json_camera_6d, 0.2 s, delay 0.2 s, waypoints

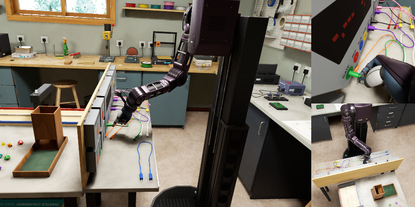R -206 106 1130, -59 79 -17, -10 14 99, 0, tips 13 33 104, 14 48 106, 6 37 55, -9 35 48, -18 34 44. Base. Camera 611, 6 -93 -38
{"arm": {"position": [-0.206, 0.106, 1.130], "rotation": [-0.799, -0.602, 0.004, -0.100, 0.139, 0.985], "gripper": 0.000, "thumb": [0.013, 0.033, 0.104], "index": [0.014, 0.048, 0.106], "middle": [0.006, 0.037, 0.055], "ring": [-0.009, 0.035, 0.048], "little": [-0.018, 0.034, 0.044]}, "base": [0.000, 0.000, 0.000]}

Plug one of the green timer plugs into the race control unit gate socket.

{"arm": {"position": [-0.190, 0.081, 1.135], "rotation": [-0.798, -0.603, -0.005, -0.111, 0.138, 0.984], "gripper": 0.012, "thumb": [0.013, 0.022, 0.104], "index": [0.013, 0.056, 0.105], "middle": [0.006, 0.036, 0.061], "ring": [-0.009, 0.034, 0.055], "little": [-0.017, 0.033, 0.047]}, "base": [0.000, 0.000, 0.000]}
